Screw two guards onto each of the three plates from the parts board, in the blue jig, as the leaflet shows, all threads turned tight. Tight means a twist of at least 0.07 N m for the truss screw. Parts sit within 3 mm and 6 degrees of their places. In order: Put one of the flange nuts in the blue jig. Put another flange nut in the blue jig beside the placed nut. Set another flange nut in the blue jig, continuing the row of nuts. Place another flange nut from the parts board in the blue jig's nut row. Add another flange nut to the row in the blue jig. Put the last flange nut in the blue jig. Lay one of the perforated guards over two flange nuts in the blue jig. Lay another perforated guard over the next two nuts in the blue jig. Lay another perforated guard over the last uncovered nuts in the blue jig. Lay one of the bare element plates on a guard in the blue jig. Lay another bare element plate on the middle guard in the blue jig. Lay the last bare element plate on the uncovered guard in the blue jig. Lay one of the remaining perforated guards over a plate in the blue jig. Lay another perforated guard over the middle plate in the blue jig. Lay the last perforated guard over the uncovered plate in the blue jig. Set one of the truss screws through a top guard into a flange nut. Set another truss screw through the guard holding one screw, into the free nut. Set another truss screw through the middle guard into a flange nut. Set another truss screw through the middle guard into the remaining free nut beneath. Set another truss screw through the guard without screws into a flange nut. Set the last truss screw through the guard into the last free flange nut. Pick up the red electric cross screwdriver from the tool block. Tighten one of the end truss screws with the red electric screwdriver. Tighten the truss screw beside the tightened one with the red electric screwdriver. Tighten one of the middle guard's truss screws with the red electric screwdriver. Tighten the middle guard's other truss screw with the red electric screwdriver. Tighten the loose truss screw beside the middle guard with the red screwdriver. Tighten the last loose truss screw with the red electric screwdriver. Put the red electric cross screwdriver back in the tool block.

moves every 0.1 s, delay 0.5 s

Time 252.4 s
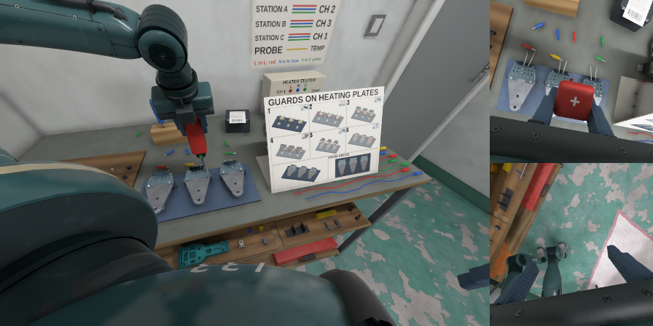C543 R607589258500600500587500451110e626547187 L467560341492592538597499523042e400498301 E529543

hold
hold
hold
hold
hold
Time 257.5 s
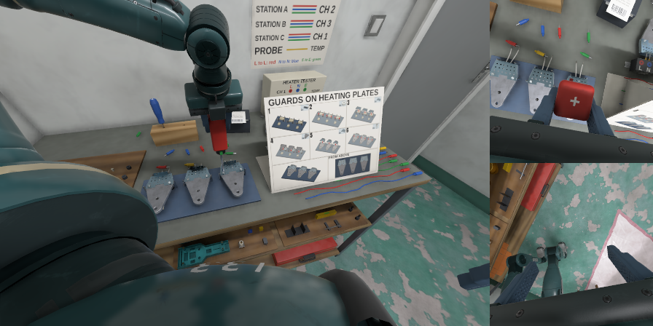C543 R607589258500600500587500451110e627547187 L481560345490592537597501523042e417488306 E529543

hold
L499512502
hold
hold
hold
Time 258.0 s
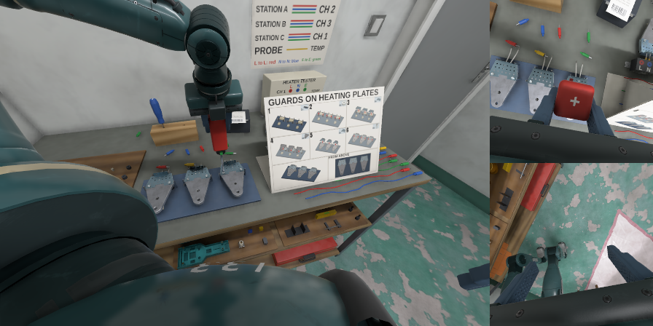C543 R607589258500600500587500451110e627547187 L481560345490592537597501523042e417488307 E529543

L499513502
hold
hold
hold
hold
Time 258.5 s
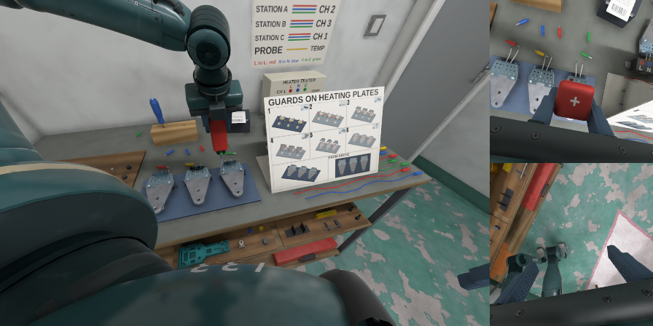C543 R607589258500600500587500451110e627547187 L481560345490592537597501523042e417488307 E529543

hold
hold
hold
hold
hold
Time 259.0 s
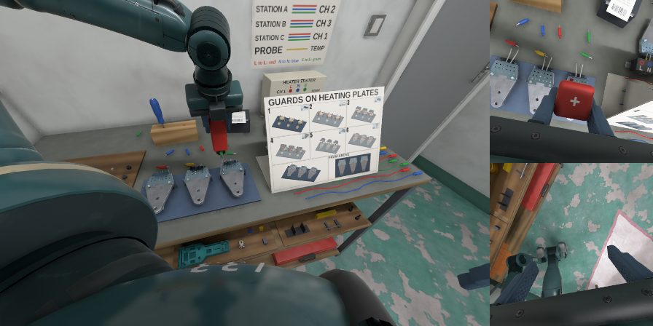C543 R607589258500600500587500451110e627547187 L481561345490592537597501523042e417488307 E529543

hold
hold
hold
hold
hold
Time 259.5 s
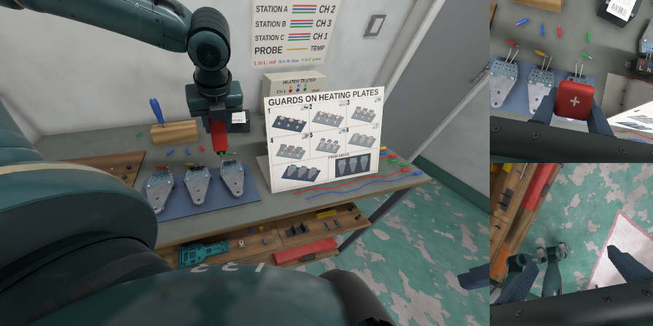C543 R607589258500600500587500451110e627547187 L481561345490592537597501523042e417488307 E529543

hold
hold
hold
hold
hold
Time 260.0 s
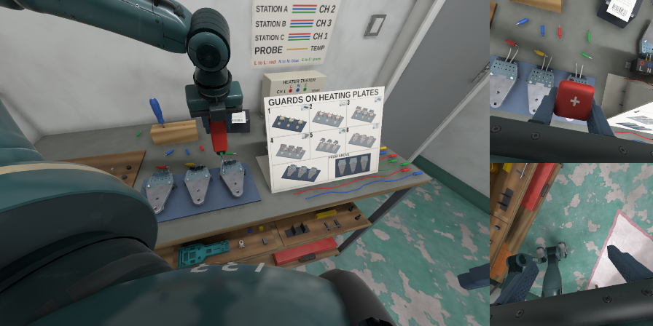C543 R607589258500600500587500451110e627547187 L481561345490592537597500524042e417488307 E529543

L499506501
L499502501499501499500e495506502
L499501501499495499500e498507506
L500501500499488499500e504505510
L500500500500485499500e507504510
L500499500500486499500e506504509
L500498500500491499500
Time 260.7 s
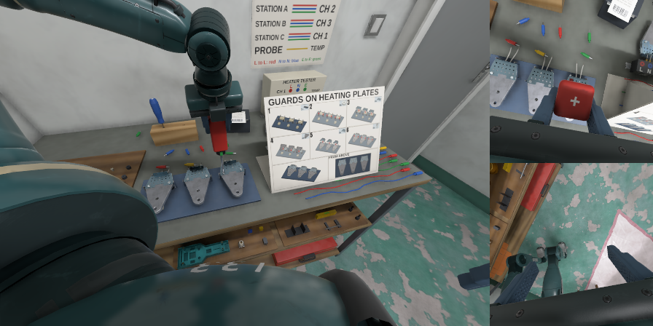C543 R607589258500600500587500451110e627547186 L481561345490592537597500525042e416488306 E529543

L501497500
hold
hold
hold
hold
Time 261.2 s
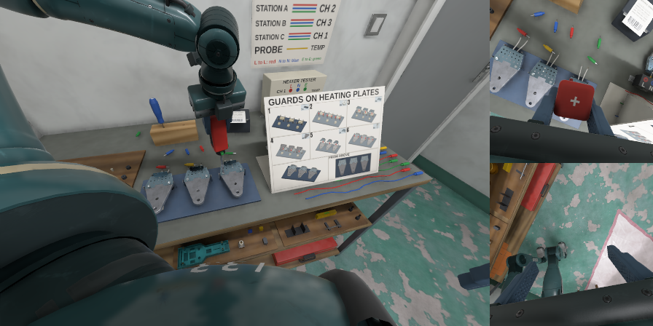C543 R607589258500600500587500451110e627547186 L481561345483593533589500546042e419490310 E529543

L505492501500503500500
L512486503500506501500e507498502
L523490505500510501500e513503511
L532497507501514500500e518506516
L528502507501513500500e516508515
L520504505500509500500e510509513
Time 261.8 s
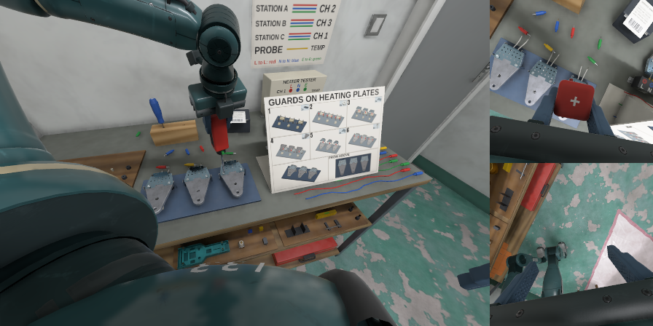C543 R607589258500600500587500451110e627547186 L481560345484593533589499546042e419490310 E529543

L510503502500505500500e505507508
L503500501e501502502
hold
hold
L500501499
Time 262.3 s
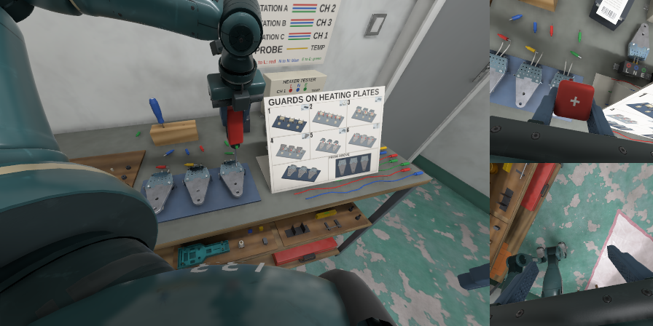C543 R607589258500600500587500451110e626547186 L494557348490593536596500527042e427493317 E529543

L500504499
L500506499
L500507500
L500508500
L500510500
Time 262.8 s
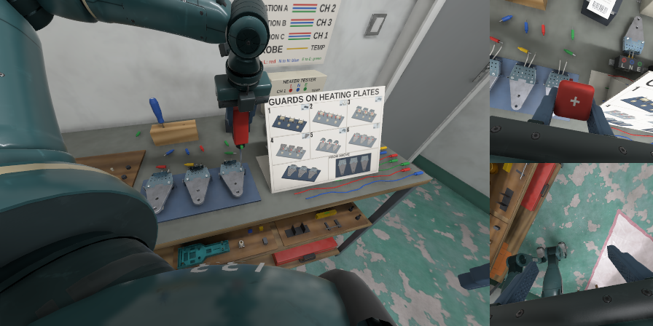C543 R607588258500600500587500451110e627547186 L496558349491593537597500524042e427494318 E529543

L500511501
hold
L499511502
hold
L499512502
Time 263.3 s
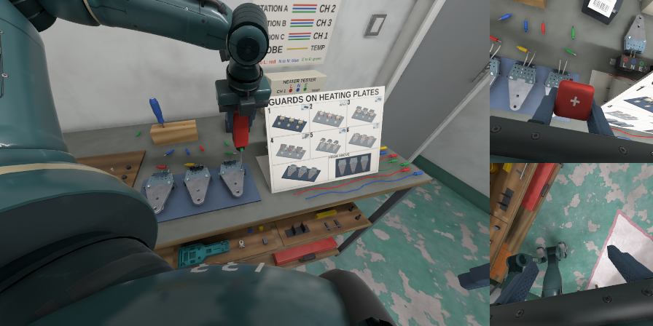C543 R607588258500600500587500451110e627547187 L496560349491592538597500524042e428494319 E529543

hold
hold
L499512502
hold
hold
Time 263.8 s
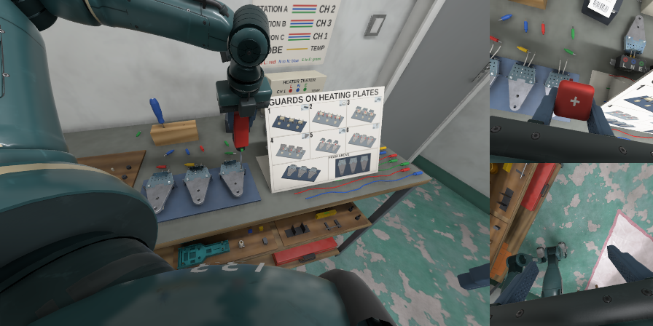C543 R607589258500600500587500451110e627547187 L496560349491592538597500524042e428494319 E529543

L499512502
hold
hold
L499512501
hold
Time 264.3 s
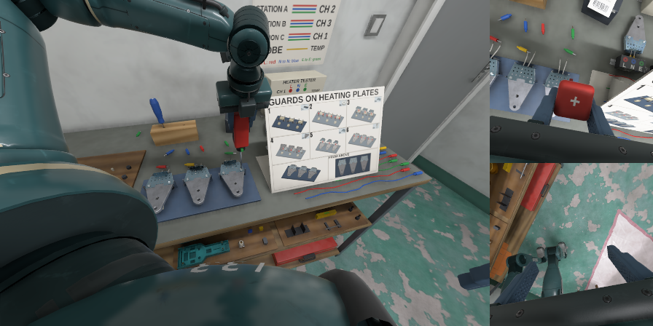C543 R607589258500600500587500451110e627547187 L496560349491592538597500524042e428494319 E529543

L499512502
L499512502
hold
hold
hold
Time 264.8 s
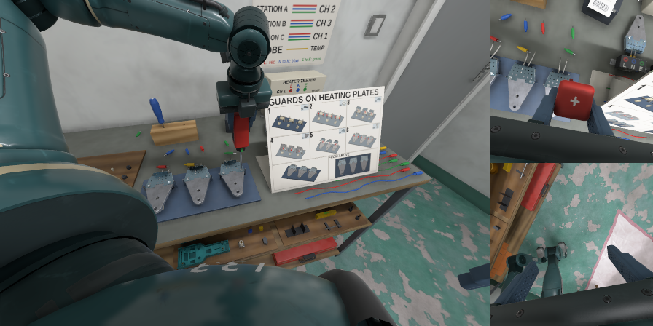C543 R607588258500600500587500451110e627547187 L496560349490592538597500524042e429494319 E529543

hold
hold
hold
hold
hold
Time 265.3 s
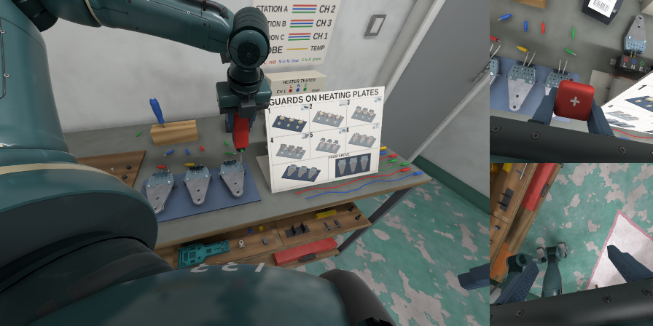C543 R607588258500600500587500451110e627547187 L496561349490592538597500524042e428494319 E529543

hold
hold
hold
hold
hold
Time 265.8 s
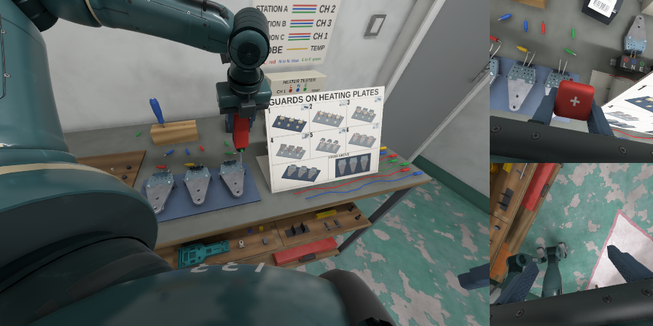C543 R607588258500600500587500451110e627547187 L496561349490592538597500524042e429494319 E529543

hold
hold
L500506501
L500502501
L500501501499497499500e499506505
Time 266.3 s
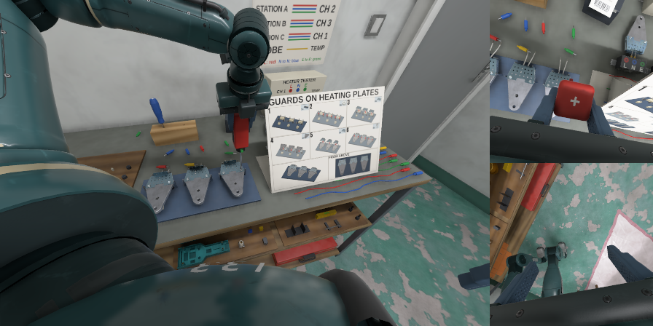C543 R607588258500600500587500451110e627547187 L496561349490592538596500526042e429494319 E529543

L500501501499490499500e504508509
L500500500499487500500
L500499500500487500500e507503505
L500498500500492499500
L500498500500497499500e500506504
Le499505503
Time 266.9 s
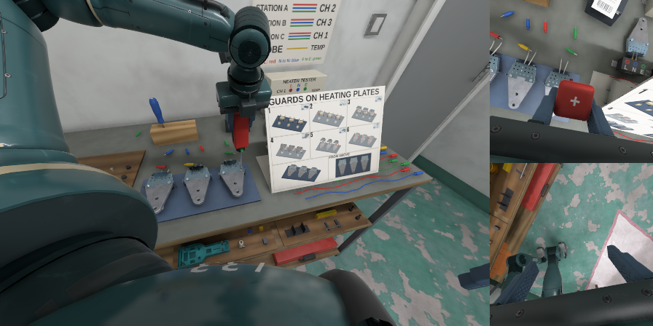C543 R607588258500600500587500451110e627547186 L496561349488592536595500532042e430495320 E529543

hold
hold
L500497500
L500496499
hold
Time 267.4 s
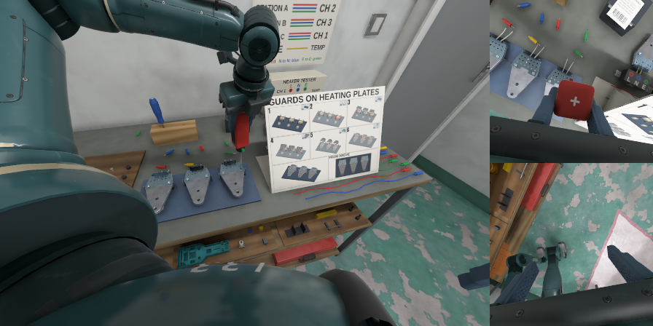C543 R607588258500600500587500451110e627547186 L496561349483593534588500547042e432497322 E529543

hold
hold
L499486501
L494474504
L480478511500502501500
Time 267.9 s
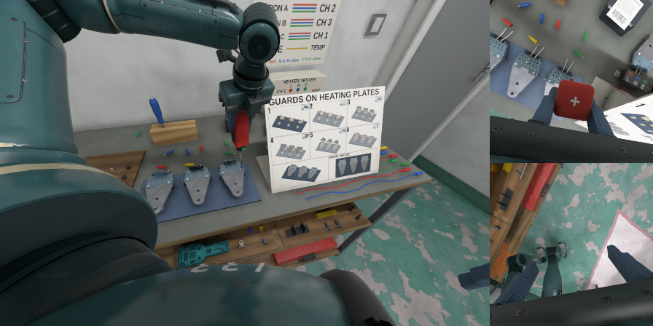C543 R607588258500600500587500451110e627547186 L496560349483593534589499547042e431497322 E529543

L465488520500505501500
L457494525500506500500e460521495
L456496526501505500500e462524494
L457496526501505501500e466523492
L457496525500505501500
L457497526500505500500
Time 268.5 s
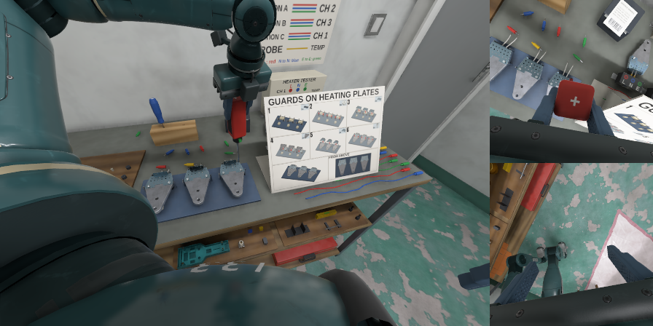C543 R607589258500600500587500451110e626547186 L489552352483593534590500544042e422498319 E529543

L458497527501506500500
L459496530501506501500
L462497532501505501500
L465497536501504501500
L468497539501504501500
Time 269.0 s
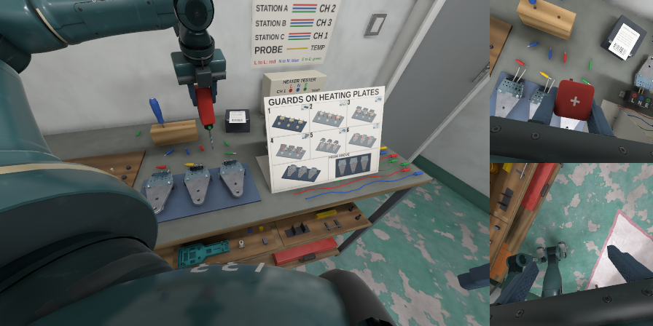C543 R607589258500600500587500451110e627547186 L466550367487593535594500535042e404511315 E529543

L472498541e509499509
L476497543
L481497546501499500500
L485498545
L490498535
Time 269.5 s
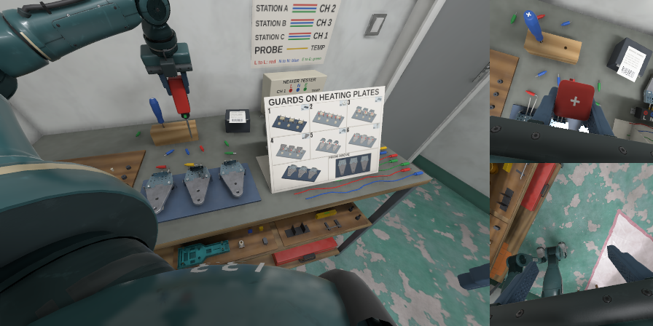C543 R607589258500600500587500451110e627547186 L445549385491592537597500525042e399517313 E529543

L495498524
L499497513
hold
hold
hold
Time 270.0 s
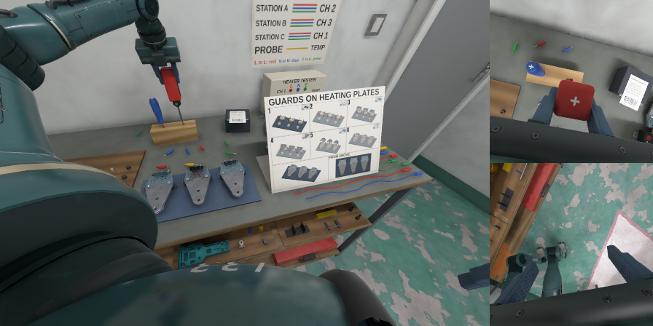C543 R607589258500600500587500451110e627547186 L432549410491593537597499524042e411513321 E529543

hold
hold
L500504497
L499509495
L498511496
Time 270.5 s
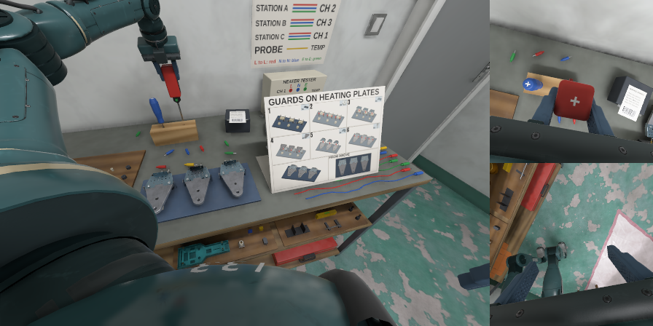C543 R607589258500600500587500451110e627547186 L432549413491592537597499524042e414513323 E529543

L499513498
L501517499
L500521500
L500525500
L500525500
L500520500
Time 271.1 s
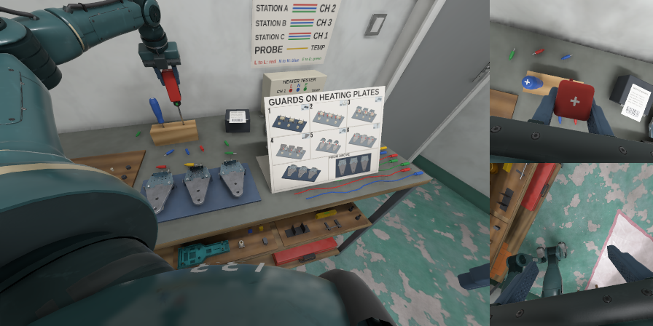C543 R607589258500600500587500451110e627547186 L431554412491592537597499524042e411515322 E529543

L500513499
L501505499
L500501499
L500499499499500500500
hold
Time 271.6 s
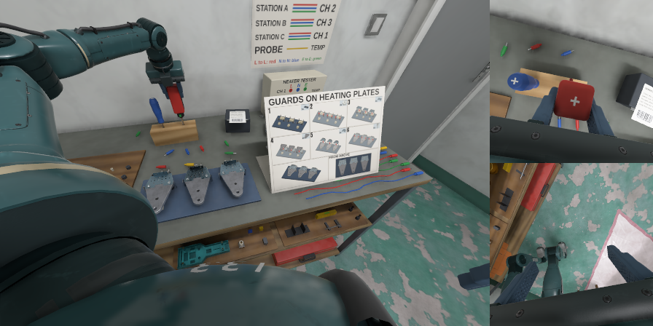C543 R607589258500600500587500451110e627547186 L431568412491592537597499525042e408519322 E529543

hold
L500500499499500500520
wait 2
L500500500
L500498499
L501489496
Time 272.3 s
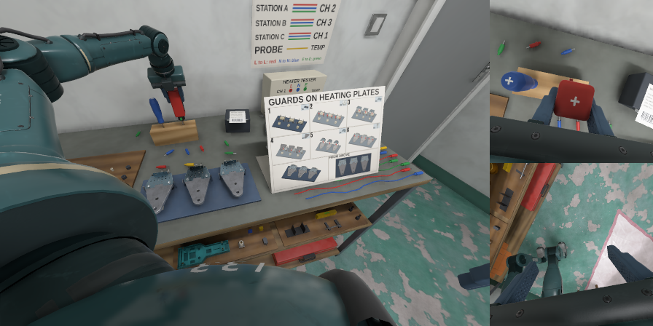C543 R607589258500600500587500451110e627547186 L431569412491592538597499525042e408520322 E529543

L502479491
L504472487
L505471482500500500540
L507476473500500500540e485501488
L508484465500500500540
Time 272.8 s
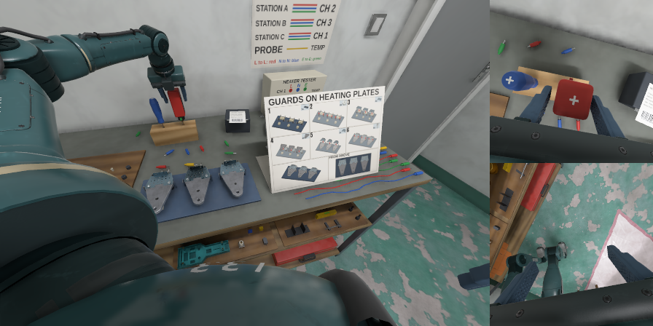C543 R607589258500600500587500451110e627547186 L431568412491593537597499525062e408519322 E529543

L510489461500500500539
L510492462
L508495470
L505498480
L503500490
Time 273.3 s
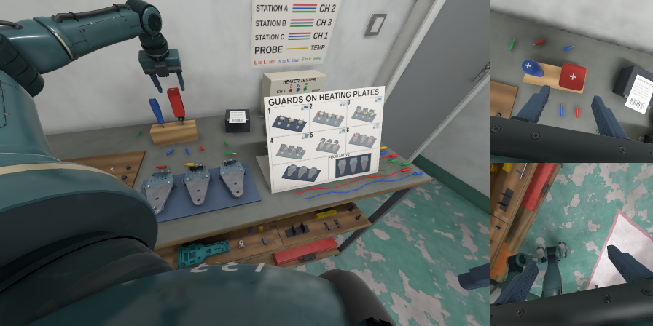C543 R607589258500600500587500451110e627547186 L434554401491592537597500524076e401518315 E529543

hold
hold
hold
hold
hold
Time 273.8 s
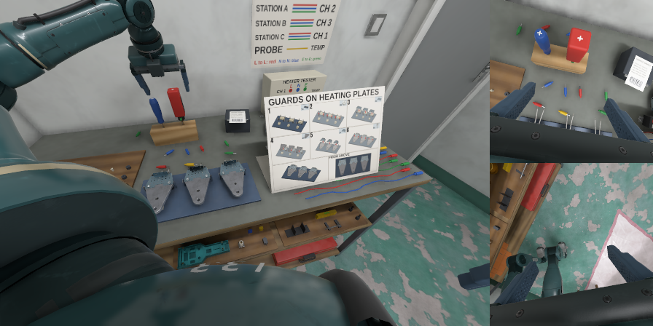C543 R607589258500600500587500451110e627547186 L438550385491592538597500524110e395522311 E529543

hold
hold
hold
hold
hold
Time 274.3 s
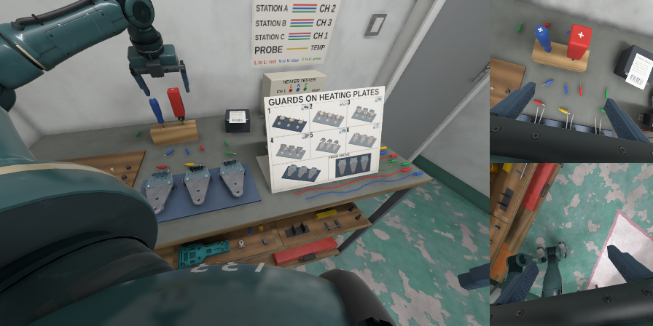C543 R607589258500600500587500451110e627547186 L438551385491592537597500524110e395522311 E529543

hold
hold
hold
hold
hold
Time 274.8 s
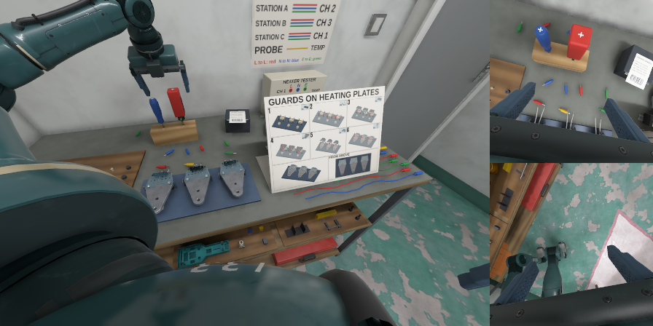C543 R607589258500600500587500451110e627547186 L438551385491592537597500524110e395522311 E529543

done
